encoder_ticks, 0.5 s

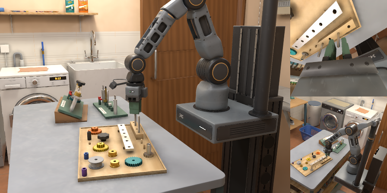R joints 4 15 128 0 37 32, 407 -23 97, 0 0 -100, -58 -81 0, 19. Torso joints 537. Base. Camera 804 1060 439, -36 -90 -24, -93 38 0
2089,2223,3504,2044,2465,2414,19,537,0,0,2048

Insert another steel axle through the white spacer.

2091,2239,3510,2049,2438,2402,0,537,0,0,2048
